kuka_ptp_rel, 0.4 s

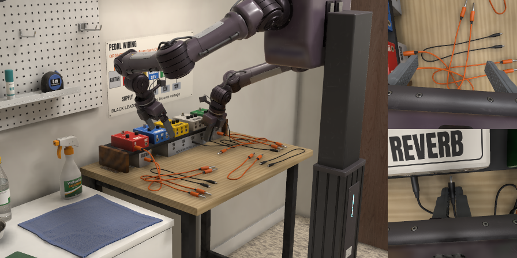R joints 34 25 -60 67 -39 -46 90, 543 -130 39, 31 0 -95, 1 -100 0, 10. L joints 40 57 -51 83 -79 4 3, 444 266 183, -10 -46 -88, -98 21 0, 110. Torso joints 914. Base. Camera -833 1639 741, 61 -74 -28, -77 -64 1

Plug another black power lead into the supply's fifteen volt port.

R: PTP_REL {A1 0.77, A2 -0.80, A3 0.24, A4 -1.78, A5 -0.08, A6 0.54, A7 -0.71}
R: GRIP(0.0)
